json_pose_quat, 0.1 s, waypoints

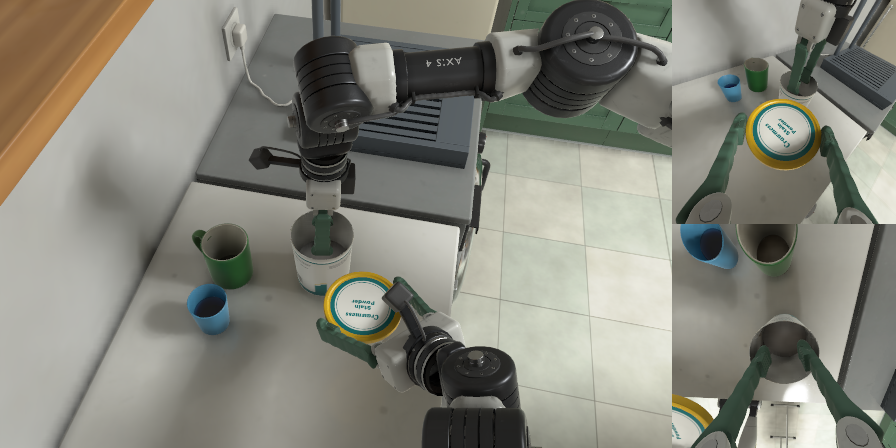R 749 -285 127, 3 1 -100, 21 -98 -1, 42. L 653 -139 170, 56 -59 -58, -72 -69 1, 111. Camera 613 241 865, 13 -59 -80, -98 -21 0
{"right": {"position": [0.749, -0.285, 0.127], "rotation": [0.005, -0.994, -0.107, -0.014], "gripper": 0.042}, "left": {"position": [0.653, -0.139, 0.170], "rotation": [0.184, 0.816, -0.348, 0.423], "gripper": 0.111}}

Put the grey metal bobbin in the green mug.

{"right": {"position": [0.751, -0.285, 0.096], "rotation": [0.009, -0.994, -0.106, -0.033]}, "left": {"position": [0.655, -0.140, 0.172], "rotation": [0.179, 0.816, -0.350, 0.425], "gripper": 0.102}}
